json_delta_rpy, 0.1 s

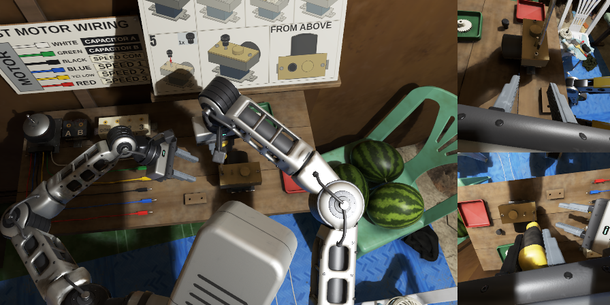R 455 53 1029, -1 0 -100, -41 91 0, 29. L 441 131 888, 9 -73 -68, -99 -13 0, 46. Base. Camera 77 -43 1860, 40 8 -91, 20 -98 0

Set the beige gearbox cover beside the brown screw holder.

{"right": {"position": {"x": 0.9, "y": -1.8, "z": 4.2}, "rotation": {"roll": 0.0, "pitch": 0.0, "yaw": -12.0}, "grip": 0.17}}
